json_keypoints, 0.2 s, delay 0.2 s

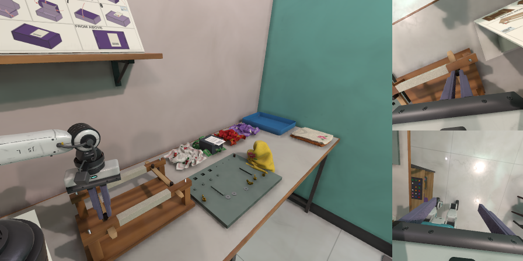R 416 -145 416, 0 0 -100, 0 -100 0, 128. L 189 561 156, 0 0 -100, -96 26 0, 12. Base. Head 49 24. Camera 131 69 615, 60 69 -41, 75 -66 0
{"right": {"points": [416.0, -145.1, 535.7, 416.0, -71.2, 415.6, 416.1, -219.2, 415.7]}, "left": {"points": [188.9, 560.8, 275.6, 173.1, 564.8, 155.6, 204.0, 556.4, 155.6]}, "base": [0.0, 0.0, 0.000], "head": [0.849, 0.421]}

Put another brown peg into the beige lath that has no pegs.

{"right": {"points": [416.0, -145.2, 535.6, 416.0, -71.3, 415.5, 416.0, -219.3, 415.6]}, "left": {"points": [188.2, 560.9, 266.7, 178.2, 563.5, 146.7, 197.8, 558.2, 146.7]}, "base": [0.1, 0.0, 0.000]}
